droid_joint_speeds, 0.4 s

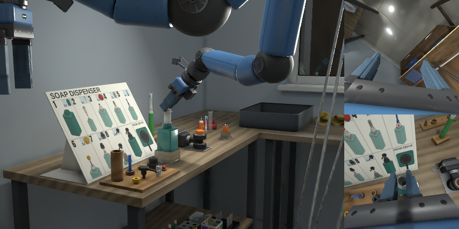R joints 64 5 93 24 -61 144, 379 -650 196, 58 -38 -72, -55 -83 0, 22. L joints -12 40 75 0 -115 12, 632 94 333, 0 0 -100, 0 100 0, 94. Torso joints 845. Base. Camera 383 767 386, -2 -99 -15, -100 2 0

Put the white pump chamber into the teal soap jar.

[0.00, 0.01, -0.29, 0.08, 0.25, -0.14, 0.80, 0.00, 0.00, 0.00, 0.00, 0.00, 0.00, 0.00, 0.000, 0.000, 0.000, 0.000]
